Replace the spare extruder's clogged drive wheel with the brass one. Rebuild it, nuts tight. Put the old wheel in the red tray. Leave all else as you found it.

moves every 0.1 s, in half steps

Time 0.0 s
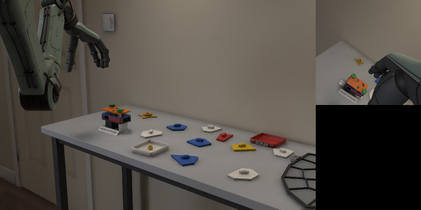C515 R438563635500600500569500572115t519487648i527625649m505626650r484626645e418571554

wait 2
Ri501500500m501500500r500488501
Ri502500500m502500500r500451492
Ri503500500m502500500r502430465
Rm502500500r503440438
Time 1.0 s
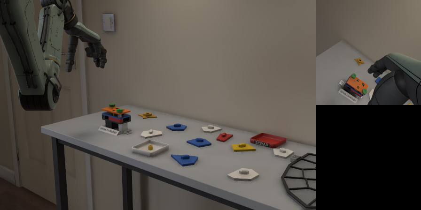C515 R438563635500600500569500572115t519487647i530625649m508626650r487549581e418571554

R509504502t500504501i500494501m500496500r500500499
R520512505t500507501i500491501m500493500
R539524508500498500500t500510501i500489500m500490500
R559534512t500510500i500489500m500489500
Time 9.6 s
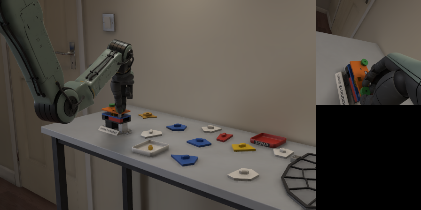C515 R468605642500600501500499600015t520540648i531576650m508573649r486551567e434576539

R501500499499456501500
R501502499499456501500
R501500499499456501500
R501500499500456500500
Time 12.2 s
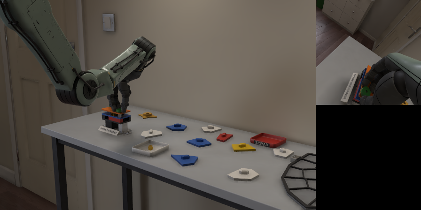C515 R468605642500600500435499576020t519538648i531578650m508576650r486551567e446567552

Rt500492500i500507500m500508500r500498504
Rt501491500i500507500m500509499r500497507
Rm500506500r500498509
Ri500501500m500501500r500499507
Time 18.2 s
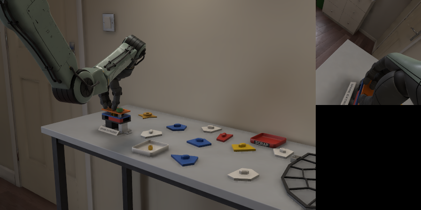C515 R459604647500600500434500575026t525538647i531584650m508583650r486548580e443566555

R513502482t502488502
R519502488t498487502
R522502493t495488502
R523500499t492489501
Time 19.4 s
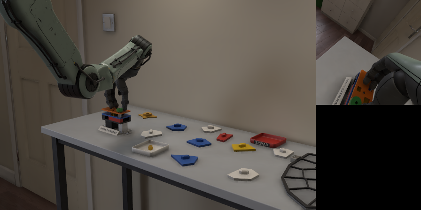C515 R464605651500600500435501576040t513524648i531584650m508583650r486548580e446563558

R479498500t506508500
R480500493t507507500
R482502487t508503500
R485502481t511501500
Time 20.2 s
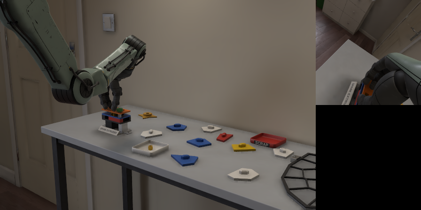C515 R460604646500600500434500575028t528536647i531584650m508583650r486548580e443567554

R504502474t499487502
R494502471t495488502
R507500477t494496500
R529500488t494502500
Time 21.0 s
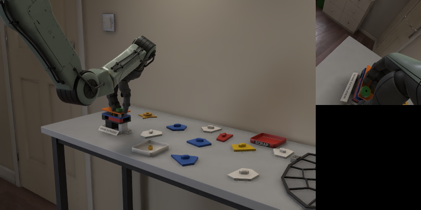C515 R468605642500600500435500576037t520528649i531584650m508583650r486548580e446567552

hold
hold
R489500512
R479500524
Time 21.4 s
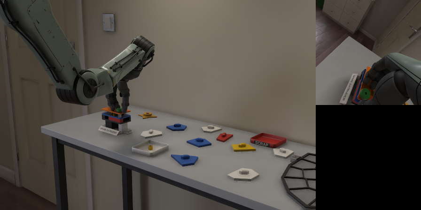C515 R466605644500600500435500576037t520528649i531584650m508583650r486548580e446567553

R487498523
R498498520
R501500520t499506499
R498500520t499509498
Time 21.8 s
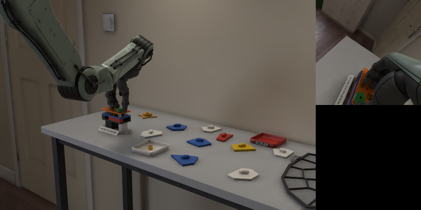C515 R466605648500600499435501576043t519522649i531584650m508583650r486548580e446565556

R491500519t499510498
R485500516t501511498
R482498511t504512499
R480498504t506511499
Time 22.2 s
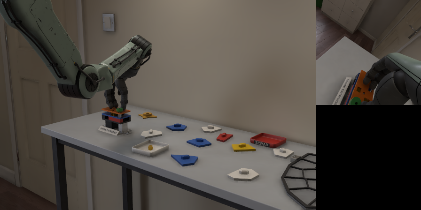C515 R464605651500600500434500576033t516531648i531584650m508583650r486548580e446563558

R479498497t507508499
R480500493t506502500
R482500487t509500501
R486500480t509496502m501502501
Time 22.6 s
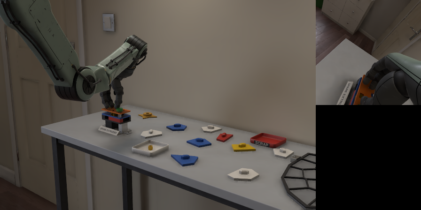C515 R461604651500600500434500575027t518538647i531584650m508583650r486548580e444565557

R495500479t507493502
R502502480t504491502
R510504482t501490502
R515502484t499488502
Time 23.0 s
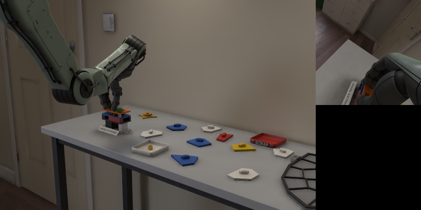C515 R460604647500600500434500576028t527536648i531584650m509584650r486548580e443567554

R519502488t495487502
R521502495t493490501
R520500502t492496500
R520500505t493500499
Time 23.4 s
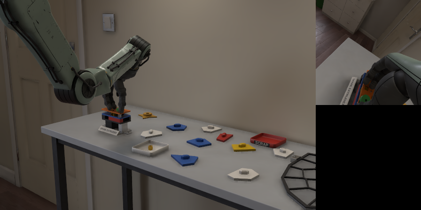C515 R464604645500600500435500576044t521521650i531584650m509584650r486548580e444567553

R521500492t495503499
R522500479500504500500t497504499
R515500481500520500500t500505500
R507500493500536500500t502504500
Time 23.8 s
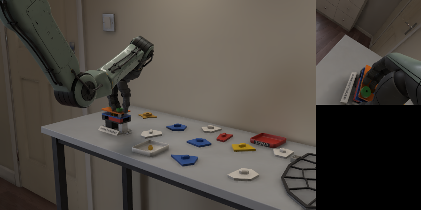C515 R468605642500600500443500582039t517526649i531584650m509584650r486548580e445568551

R500500500500544500500t502503500
R497500500500544500500
R499500499500544500500
R500500500501544499500
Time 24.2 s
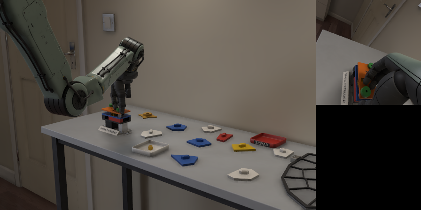C515 R468604642499600500475500597037t519528649i531584650m509584650r486548580e439573544

R500500500501544499500
R499500499500544500500
R497500500500544500500
R499500501501544499500
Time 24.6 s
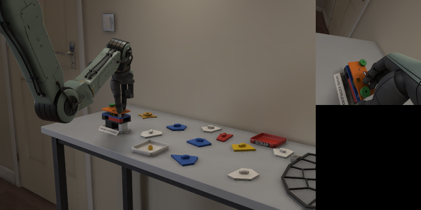C515 R467605642499600500509500600037t519528649i531584650m509584650r486548580e434576540

R499500499499544499500
R499500499499544499500
R499502501500544500500
R499500501501542499500
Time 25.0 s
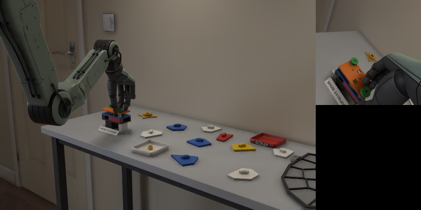C515 R467605642500600500543500591037t519528649i531584650m509584650r486548580e429578538

R500498500501526499500
hold
hold
hold
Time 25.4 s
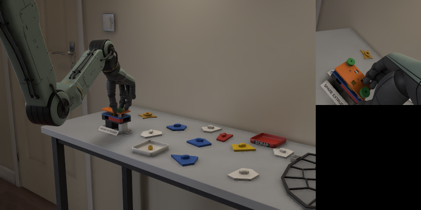C515 R467604642500600501549499587037t519528649i531584650m509584650r486548580e428578538

Rt500504500i500498501m500496500
Rt500505500i500496501m500494500
Rt500505500i500495500m499494500
Rt500505500i500493500m500494500
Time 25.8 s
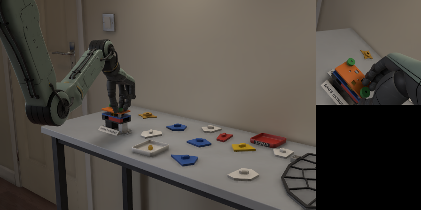C515 R467604642500600500549500587027t519533649i531579650m508578650r486548580e428578538

Rt500504500i500493500m500494500
Rt500504500i500494500m500494500
Rt500504500i500493500m500494500
Rt501500500i499497499m500498499
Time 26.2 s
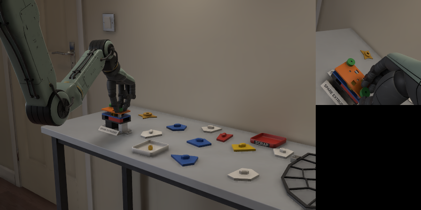C515 R467604642500600501549499587018t519536649i532574651m508573651r486548580e428578538

Rt501504499i499496499m500498499r500500499
R499502499t501508498i499495498m499496498r500500497
Rt501511497i499494498m499495498r500500496
hold
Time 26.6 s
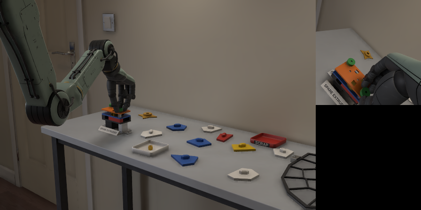C515 R467605642500600501549499587016t520538648i531574650m508572650r486548576e428578538

Rt501510497i498492498m500495498r500500497
Rr500500497
R500500500499498501500r500500497
R500500500499482501500t500510498m500495498r500501497
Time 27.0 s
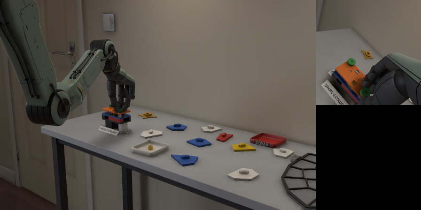C515 R467605642500600500547500589016t519538648i531573651m508572650r487548573e428578538

R501500499500466500500r500501497
R501500499500462500500
R501500499500460500500r500501497
R501500499500460500500
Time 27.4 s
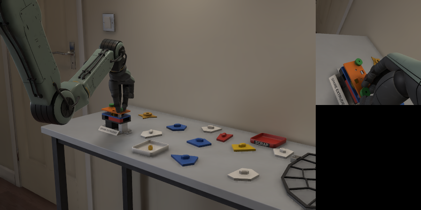C515 R467605642500600500518500598016t519538649i531573651m508572650r486550569e431577539

R501500499500460500500
R501500499500460500500r500502498
R501500499500460500500
R501500499499460501500
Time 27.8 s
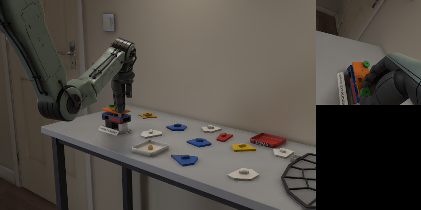C515 R467604642500600500487500599016t519538649i531573651m508572650r486552567e436575541

R501500499499460501500
R501500499500460500500
R501500499500460500500
R501500499499460501500
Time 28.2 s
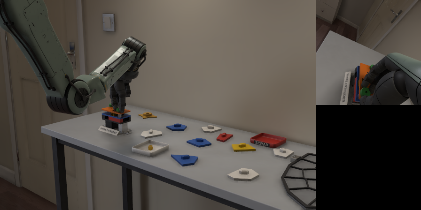C515 R467604642500600500457500590016t519538649i531573651m508572650r486552567e441572546

R501500499499458501500
R501500499500460500500
R501500499500460500500
R501500499499460501500
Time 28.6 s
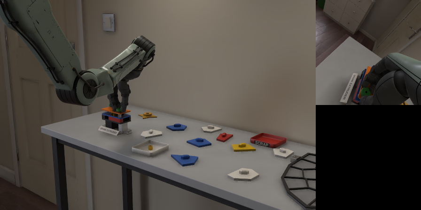C515 R467604642500600500434500575016t518538649i531573651m508572650r486552567e446567552

R501500499499460501500
R501500499500460500500
R501500499500462500500
R501500499499478499500
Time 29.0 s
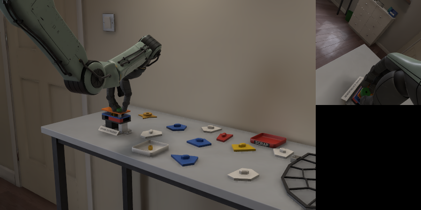C515 R468604643500600501413499550016t518538649i531573651m508572650r486552567e451561559

R501500499499494499500
hold
hold
R501496499
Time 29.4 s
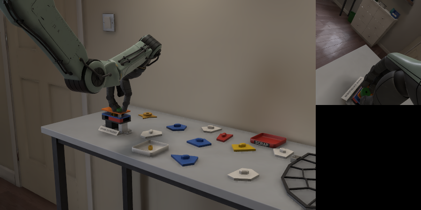C515 R467604643500600500413500549016t518538649i531573651m508572650r486552567e451560560

R501494499
R501494499
hold
R503498500
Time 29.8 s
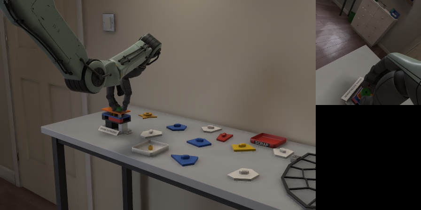C515 R467604642500600500413500549016t518538649i531573651m508572650r486552567e451560560

hold
R501498499
R501488499
R500476497
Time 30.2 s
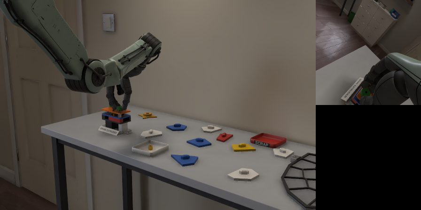C515 R468602642500600500413500549016t518538649i531573651m508572650r486552567e451560560

R491464492500504500500
R476462481500510500500
R463472472500518500500
R451488464499528501500t503510497
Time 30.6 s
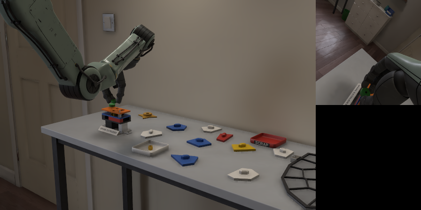C515 R462595638500600500419500558016t518537649i531573651m508571650r486552567e448564556

R445506459499532501500
R444526458500532500500
R453554466500530500500t501511497m500497499
R465580474499530501500
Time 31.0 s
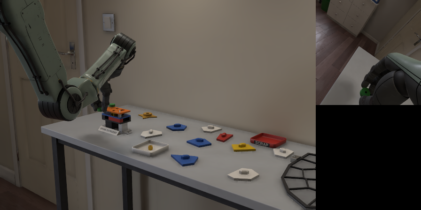C515 R451601631500600500433500574016t520537649i531573651m508571650r486552567e436575541

R478594483499526501500
R490594491500522500500
R496576496500516500500
R497554497501510499500
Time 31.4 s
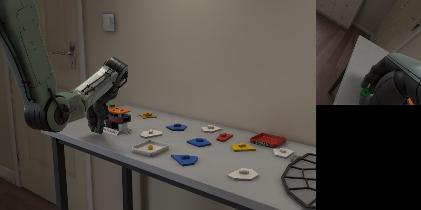C515 R448622628500600499448501585016t520537649i531573651m508571650r486552567e429580531

R500536500501506499500
R500524500
hold
R500502500
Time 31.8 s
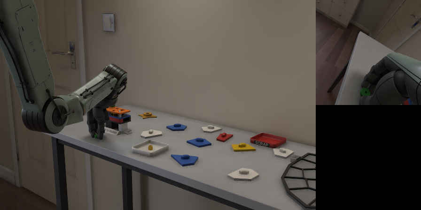C515 R448626628500600500449500586016t519537649i531573651m508571650r486552567e428580529

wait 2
Rt500505499i499496499m500498500
Rt499500500i500499500m500499500
Rt500499500i500501500m500501500
hold
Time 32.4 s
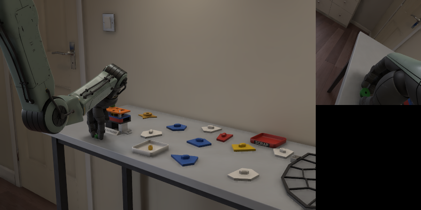C515 R448626628500600500449500586018t519535649i531573651m508571650r486552567e428580529

Rt501500500i500502500m500502500
R500498500t501500500i500502500m500502500
R500488500t500496500i500507500m500506500r500500501
R500474500t500492499i500510499m500510499r500498505
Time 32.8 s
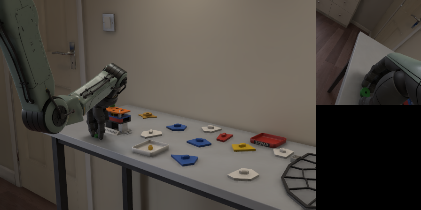C515 R448625628500600500449500586022t519534649i531576651m508575650r486552567e428580529

R500454500500508500500t500491500i500510500m500511500r500498506
R500438503500516500500t500495500i500506500m500507500r500499506
R502420510500524500500t500499500i500502500r500499506
R505406518500530500500r500499506
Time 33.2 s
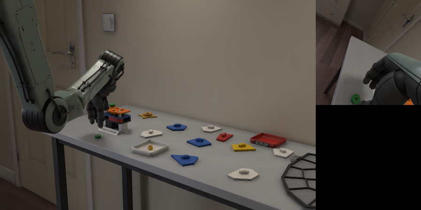C515 R448614628500600500457500590040t519526649i531585650m508585650r486550574e428580530

R509414529500532500500r500498505
R511434539500534500500
R512458546500536500500
R513474552500536500500
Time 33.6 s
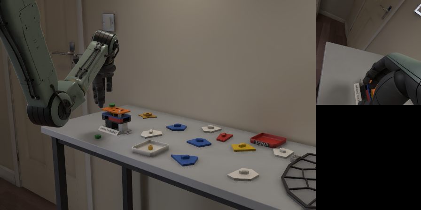C515 R450596637500600500485500599039t519527648i531585650m508585650r487548579e429578537

R516488560500534500500
R518496570500534500500
R518502567501536499500
R516504560501536499500
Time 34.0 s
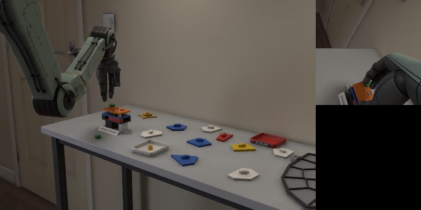C515 R455595651499600499513501599039t519527648i531585650m508585650r486548579e430574547

R514508553501532499500i500499500
R512512546501526499500
R510520536501520499500
R507526525501512499500
